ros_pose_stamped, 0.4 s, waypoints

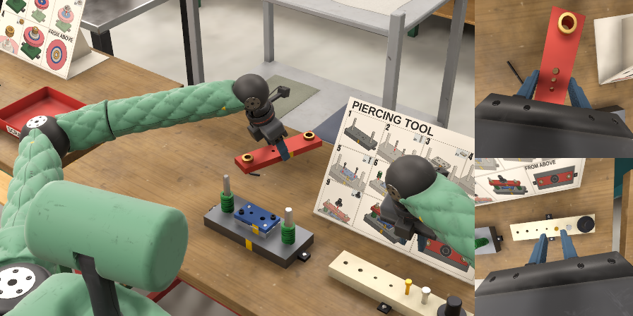R 626 -274 182, 31 -1 -95, -5 -100 0, 26. L 873 168 102, 31 -17 -93, -49 -87 0, 56. Camera -406 -551 1149, 67 45 -59, 52 -85 -4
right_pose: {position: {x: 0.6261, y: -0.2736, z: 0.1818}, orientation: {x: 0.988, y: -0.023, z: 0.155, w: 0.002}}
right_gripper: {position: 0.0263}
left_pose: {position: {x: 0.8731, y: 0.1683, z: 0.1021}, orientation: {x: 0.951, y: -0.249, z: 0.177, w: 0.045}}
left_gripper: {position: 0.0559}

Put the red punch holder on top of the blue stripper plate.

right_pose: {position: {x: 0.6271, y: -0.2736, z: 0.1812}, orientation: {x: 0.988, y: -0.023, z: 0.154, w: 0.002}}
left_pose: {position: {x: 0.7808, y: 0.1688, z: 0.1569}, orientation: {x: 0.849, y: -0.497, z: 0.155, w: 0.094}}
left_gripper: {position: 0.0441}
